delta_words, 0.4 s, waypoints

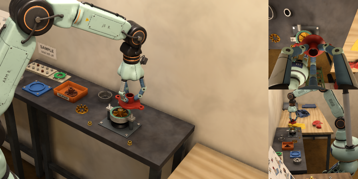R 19 700 1074, 0 100 0, 44 -1 -90, 28, tips 0 -22 146, 19 11 146, -19 11 146. Base. Camera 855, 3 53 85, 100 -5 0

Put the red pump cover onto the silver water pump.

R left 32 down 34 away 22 tipaway 0 close 15t500514494i483489490m518490490 B500500500
